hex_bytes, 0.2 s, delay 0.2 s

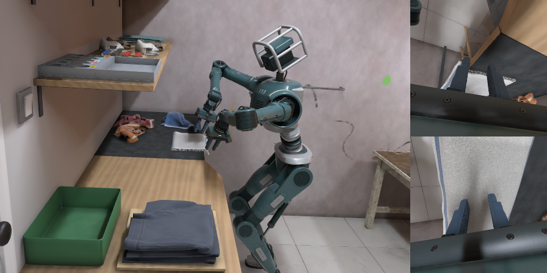R 7 634 2053, -35 94 -4, -88 -34 -34, 32. L 71 660 1860, -31 89 33, -92 -18 -35, 29. Base. Camera 1516, 2 31 95, 100 -6 0

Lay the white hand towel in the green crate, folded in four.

80E88C81083F8196F7A7D7F778F83788A6D76B7B2A800800800
